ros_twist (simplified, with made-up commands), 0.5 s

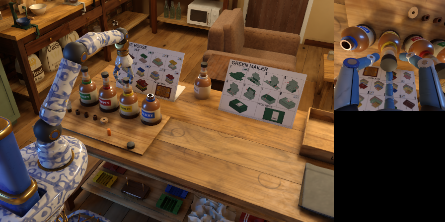R 600 -61 240, 3 -2 -100, 34 94 -1, 52, tips 0 -34 147, 29 17 147, -30 17 147. Base. Camera -624 -884 1118, 72 34 -60, 43 -90 0

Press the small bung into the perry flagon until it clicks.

twist: {linear: {x: -0.055, y: 0.029, z: 0.065}, angular: {x: 0.02, y: 0.00, z: 0.02}}
gripper: {position: 0.049}
thumb: {thumb_x: 0.000, thumb_y: 0.003, thumb_z: 0.000}
index: {index_x: -0.002, index_y: -0.001, index_z: -0.001}
middle: {middle_x: 0.007, middle_y: -0.002, middle_z: -0.002}
cmd_vel: {linear: {x: 0.000, y: 0.000}, angular: {z: 0.000}}
